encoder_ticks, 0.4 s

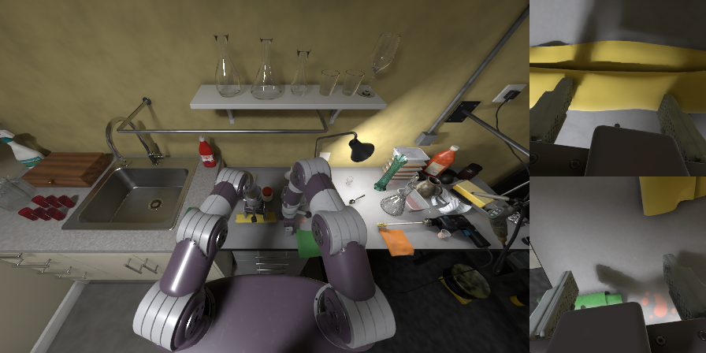R joints -11 59 16 93 -1 12 -78, 443 -115 850, 0 0 -100, 100 1 0, 94. L joints -18 70 12 72 0 25 8, 502 49 832, 1 0 -100, -17 -99 0, 94. Torso joints 821. Base. Head 0 48. Camera 21 -1 1695, 67 0 -74, 0 -100 0
1921,2724,2229,3103,2038,2186,1155,94,1848,2847,2186,2865,2051,2335,2137,94,821,0,0,2048,2047,2594

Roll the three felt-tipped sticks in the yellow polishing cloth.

1921,2724,2228,3102,2038,2186,1155,94,1855,2879,2165,2818,2050,2372,2130,94,821,0,0,2048,2046,2594
